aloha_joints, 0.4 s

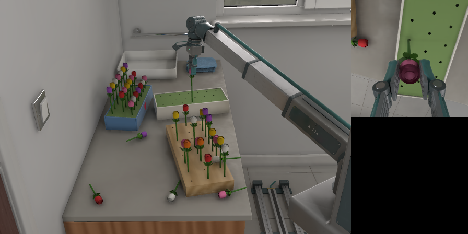R joints -6 107 215 244 6 -105 108, 931 121 240, 3 10 -99, 99 -17 1, 25. Torso joints 687. Base. Camera -567 1048 983, 76 -42 -49, -50 -87 -3
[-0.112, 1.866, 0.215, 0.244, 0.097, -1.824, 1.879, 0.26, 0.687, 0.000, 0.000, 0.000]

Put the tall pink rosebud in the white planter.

[-0.112, 1.822, 0.210, 0.239, 0.096, -1.781, 1.875, 0.23, 0.687, 0.000, 0.000, 0.000]
